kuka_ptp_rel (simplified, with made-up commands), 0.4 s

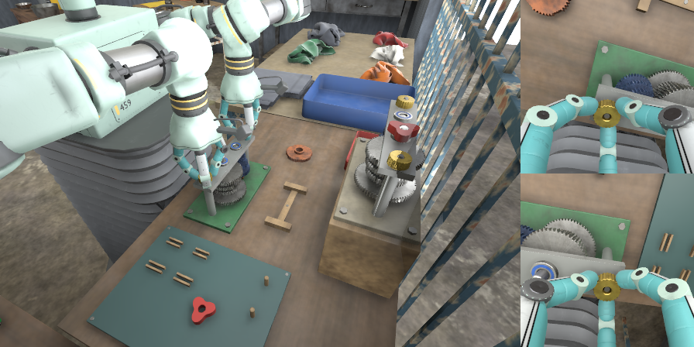R joints 112 36 -98 130 -104 99 -5, 357 -128 128, 0 0 -100, -38 -92 0, 22, tips 0 -19 145, 17 9 145, -17 9 146. L joints 103 23 -88 123 -112 108 20, 363 50 128, 1 0 -100, 69 -72 1, 22, tips 0 18 146, 16 -10 146, -18 -9 146. Torso joints 259. Base. Camera 620 -465 494, -29 69 -66, 93 37 -2

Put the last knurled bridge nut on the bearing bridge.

R: PTP_REL {A1 -3.71, A2 0.33, A3 4.55, A4 -0.02, A5 -3.12, A6 4.84, A7 48.60}
R: GRIP(7.9)
L: PTP_REL {A1 3.77, A2 -0.26, A3 -4.55, A4 -0.05, A5 4.20, A6 -5.84, A7 -48.54}
L: GRIP(7.7)
L: SET_middle({middle_x 1.3, middle_y -1.4, middle_z 0.2})
